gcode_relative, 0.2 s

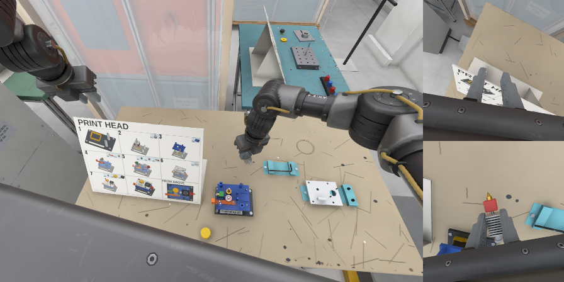R 517 -17 943, -1 7 -100, 60 -80 -6, 23. L 437 464 1194, 36 15 -92, 39 -92 0, 27. Base. Head 14 55. Camera 120 18 1575, 55 14 -82, 25 -97 0

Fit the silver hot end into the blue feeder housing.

T1 G91 G1 X-19.5 Y-4.6 Z9.2 A-2.0 B-0.4 C-14.6 S0.0
